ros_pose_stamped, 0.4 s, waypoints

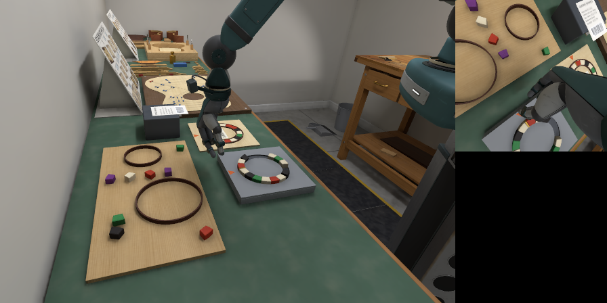R 566 200 73, -46 38 -80, 63 -50 -60, 16, tips 15 25 124, 15 68 126, 7 44 74. Base. Camera 376 767 429, 23 -83 -51, -95 -31 6
pose: {position: {x: 0.5657, y: 0.2004, z: 0.0733}, orientation: {x: -0.854, y: -0.413, z: 0.133, w: 0.285}}
gripper: {position: 0.0158}
thumb: {thumb_x: 0.0151, thumb_y: 0.0251, thumb_z: 0.1245}
index: {index_x: 0.0149, index_y: 0.0683, index_z: 0.1256}
middle: {middle_x: 0.0065, middle_y: 0.0435, middle_z: 0.0744}
base: {forward: 0.0000, left: 0.0000, turn_left: 0.000}

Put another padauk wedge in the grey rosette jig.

pose: {position: {x: 0.6274, y: 0.2364, z: 0.0729}, orientation: {x: -0.681, y: -0.709, z: 0.089, w: 0.159}}
gripper: {position: 0.0157}
thumb: {thumb_x: 0.0158, thumb_y: 0.0244, thumb_z: 0.1242}
index: {index_x: 0.0147, index_y: 0.0680, index_z: 0.1256}
middle: {middle_x: 0.0065, middle_y: 0.0437, middle_z: 0.0746}
base: {forward: 0.0001, left: 0.0000, turn_left: 0.000}
